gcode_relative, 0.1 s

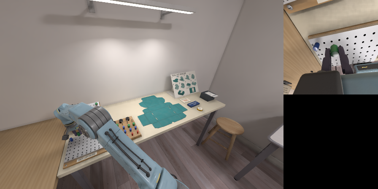R 595 373 54, 0 0 -100, 0 -100 0, 18. Camera 22 147 610, 79 -36 -50, -42 -91 0

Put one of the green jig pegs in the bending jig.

G91 G1 X0.1 Y0.8 Z-3.6 A0.0 B0.0 C0.0 S0.4
